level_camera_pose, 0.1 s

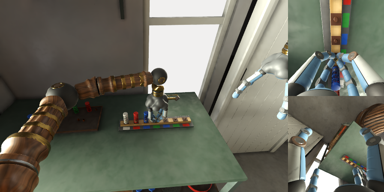R 496 351 456, 0 100 0, -99 0 10, 195, tips 0 -110 179, 109 0 179, 0 109 179, -109 0 179. L 71 611 582, 1 100 0, 76 -1 -65, 13, tips 0 16 179, 16 1 178, 1 -17 179, -17 -1 179. Base. Camera 663, 0 61 79, 100 0 0
R624588364500600500401500510195t500500500i500500500m500500500r500500500 L518653395501600500576499435013t500500500i500500500m500500500r500500500 B500500500

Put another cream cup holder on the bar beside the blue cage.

L518653395501600500576500435015t500501500i501500500m500498500r499500500
